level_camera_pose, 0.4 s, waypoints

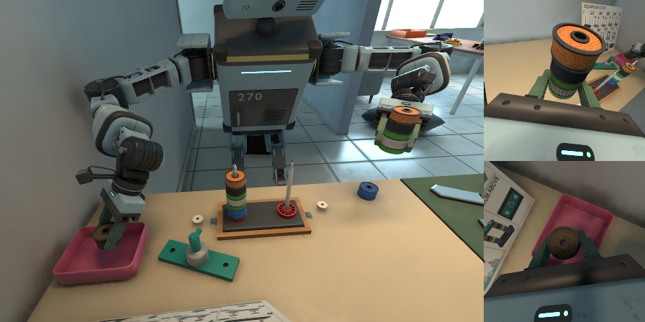R -321 430 346, -46 79 -40, -68 -2 73, 52. L 343 270 467, -50 40 -77, -84 -1 54, 52. Base. Camera 511, -1 56 83, 100 2 0
R420608336454579460432498573052 L586568367450540423416499554052 B500500500

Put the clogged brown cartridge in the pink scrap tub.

R419619335456579458429498570049 L586568367450540423416499554049
